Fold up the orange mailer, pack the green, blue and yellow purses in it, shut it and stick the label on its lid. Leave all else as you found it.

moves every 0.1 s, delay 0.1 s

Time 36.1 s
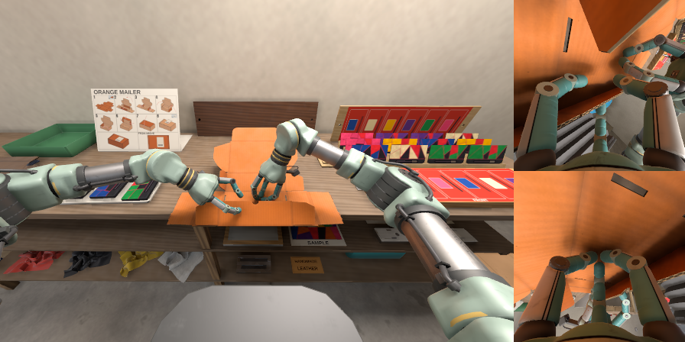C537 R503607354464593488487483402008t500488646i511504646m489506646e579568320 L482603342573568506540450577046t500532647i525486646m471486647e382555298 E500537

R504492499t500470504i526514503m488507500 Li505496501m504496500
R509472499498502499500t500465503i530517503m487507500
R520456498496508502500t500467501i527516501 L501506499i506496502m504496500
R531446496494515505500t500491499i506505499m495503500 Li507496502m505496499
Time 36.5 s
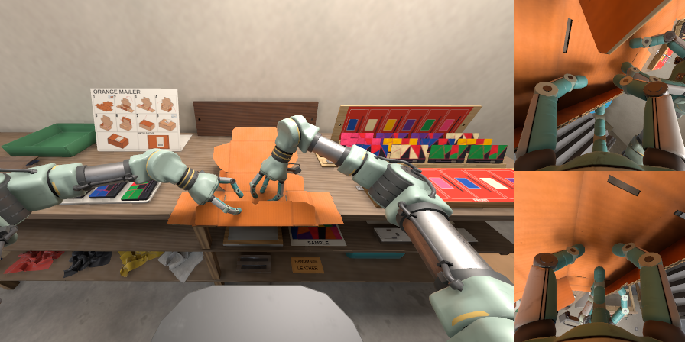C537 R504603354465593487486481403051t500460649i533517649m479512646e579566319 L482603342573568506540450577046t500532647i524485645m471484647e382555298 E500537

R541446493491522508500t500512498i491496498e538490487 Li508496502
R546451493490526509500t500518498i486493498 Li509496502m506497499
R549461497487529511500
R551471503485531513500t500507499 Li509496502
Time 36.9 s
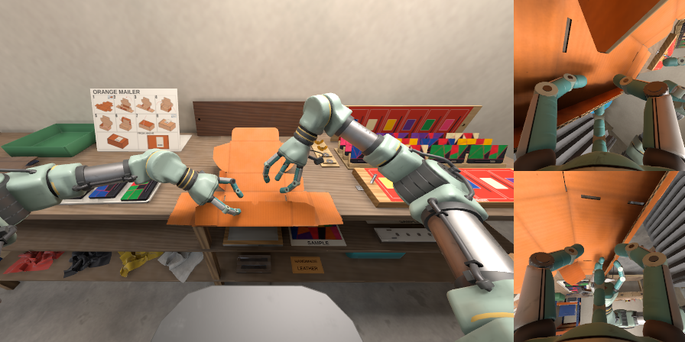C537 R516586352454588489466471411046t500468647i528516647m476514646e590561316 L482603341573568506540450577047t500532647i526485646m471483647e382555298 E500537

R552480508483533515500i497499500 Li509495502m506499499
R553485512482534516500
R551490514482533517500 Li509495502
R548495518482532517500 Li509495502
